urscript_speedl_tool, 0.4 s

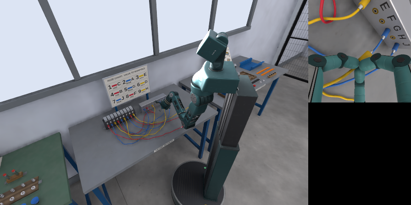R 13 952 1131, -19 79 59, 70 -31 64, 4, tips 0 -10 137, 7 4 133, -10 6 138. Base. Camera 1030, -5 62 79, 100 8 0

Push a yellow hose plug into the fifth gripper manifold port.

speedl(in_tool([0.100, -0.031, 0.118, 0.29, 0.20, -0.44]), a=5)
rq_move(255)
set_thumb([0.000, 0.003, -0.002])
set_index([-0.004, -0.002, -0.002])
set_middle([0.005, 0.000, -0.002])
set_base([0.000, 0.000, 0.000])
